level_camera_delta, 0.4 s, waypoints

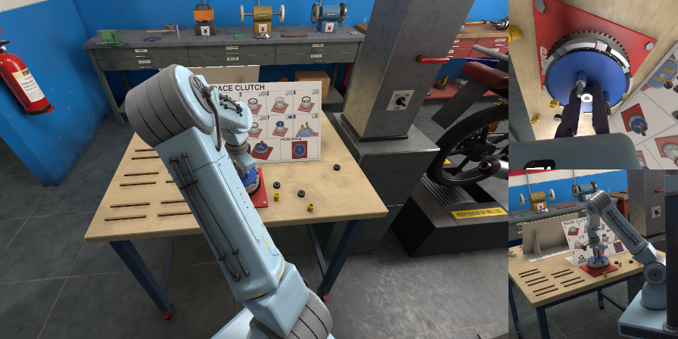R -54 527 583, 0 100 2, -58 -2 81, 18. Head -40 42. Camera 611, 0 67 74, 100 0 0

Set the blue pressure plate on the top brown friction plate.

R500500500500499500515 E501500
